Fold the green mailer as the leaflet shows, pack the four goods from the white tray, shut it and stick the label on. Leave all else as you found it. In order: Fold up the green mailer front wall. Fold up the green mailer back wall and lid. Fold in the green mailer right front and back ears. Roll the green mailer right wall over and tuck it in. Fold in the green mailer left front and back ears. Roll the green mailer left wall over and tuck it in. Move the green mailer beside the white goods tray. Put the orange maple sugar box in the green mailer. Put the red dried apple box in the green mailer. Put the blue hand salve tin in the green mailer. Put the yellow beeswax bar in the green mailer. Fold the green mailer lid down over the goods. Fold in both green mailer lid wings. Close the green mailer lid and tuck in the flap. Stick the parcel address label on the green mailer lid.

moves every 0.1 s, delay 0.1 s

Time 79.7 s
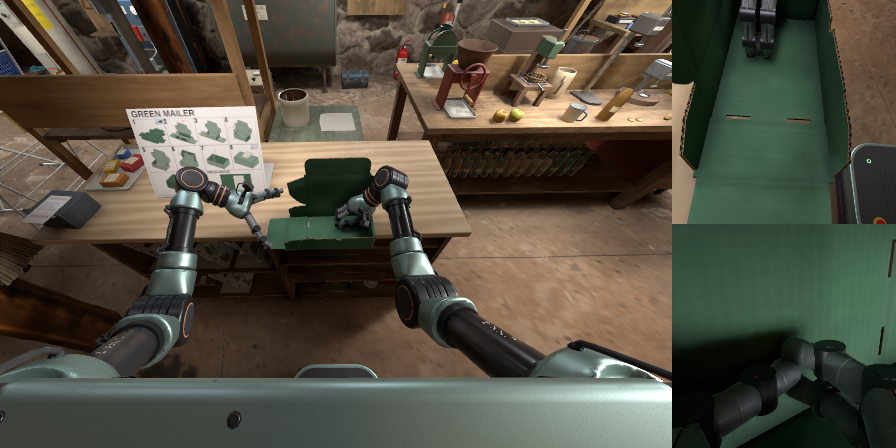C554 R504654364444583500417444498000t500501641i512507646m488506645e543613286 L456632355581558500502497400126t500602626i512398629m488398629e414616278 E500553

R499513498 L501518504505500500500
R499514498 L503528505507500500500
L506532506508500500500
L509530507506500500500
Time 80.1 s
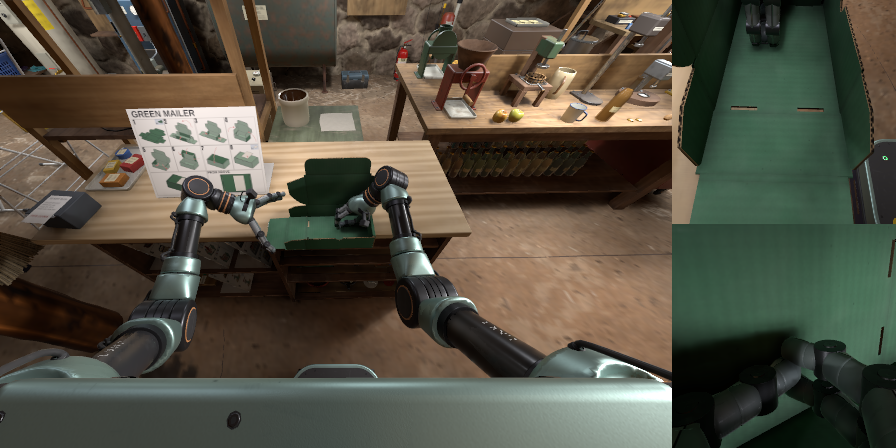C554 R504654364444583500417444498000t500501641i512507646m488506645e543613286 L457639356582558503502503400126t500602626i512398629m488398629e415618276 E500553

L515526507504500500500
L517519505
L511510502
hold
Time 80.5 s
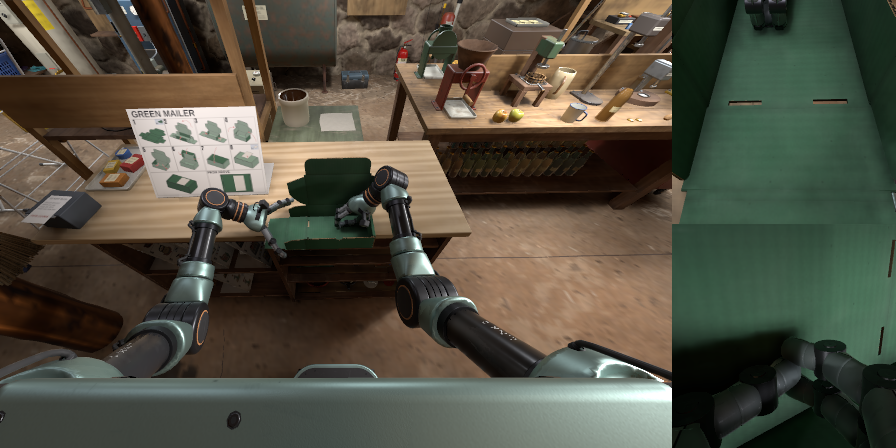C554 R504654364444583500417444498000t500501641i512507646m488506645e543613286 L463650358582557507501509400126t500602626i512398629m488398629e420620276 E500553

hold
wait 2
L499501502
L498501503
L498501503
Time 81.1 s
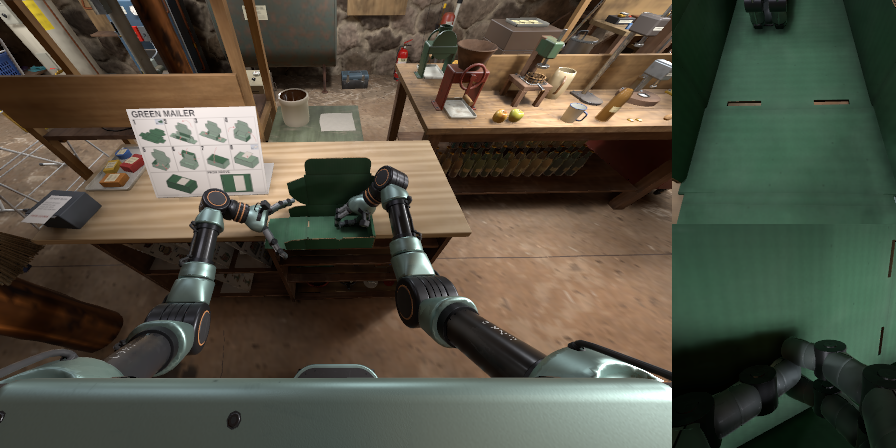C554 R504654364444583500417444498000t500501641i512507646m488506645e543613286 L463650358582557507502509400126t500602626i512398629m488398629e421620276 E500553

hold
hold
Lt500497502i500503502m500503502
Lt500489510i500512508m500512508
Lt500488510i500513508m500513508
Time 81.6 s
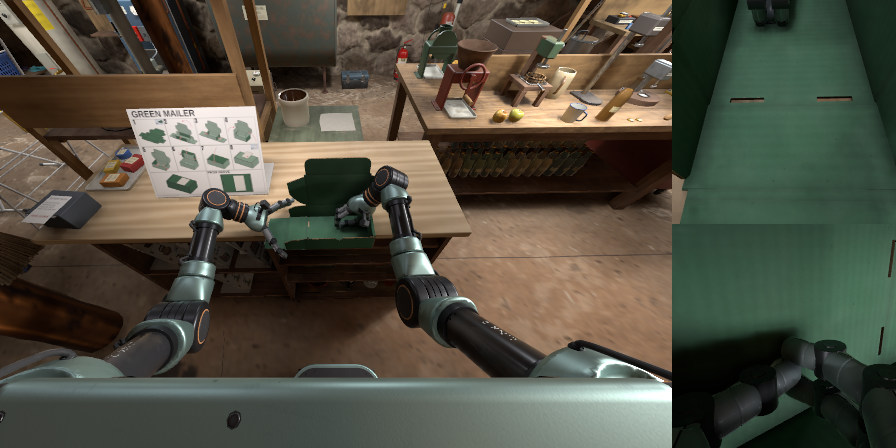C554 R504654364444583500417444498000t500501641i512507646m488506645e543613286 L462651359582557507502509400126t500602626i512399629m488398629e421620276 E500553

Lt500488510i500512508m500512508
Lt500487509i500510506m500510506
Lt500488508i500513508m500513508
Lt500488508i500513508m500513508
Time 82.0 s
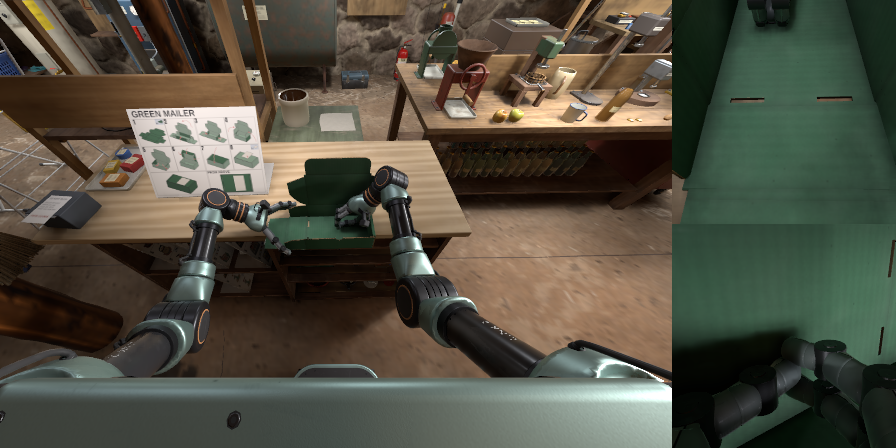C554 R504654364444583500417444498000t500501641i512507646m488506645e543613286 L462650359582557507502510400126t500587638i512413639m488413639e421620276 E500553

Lt500492504i500511506m500511506
L501500501t500504497i500511503m500511503
Li500499499m500512501
Lm500513500
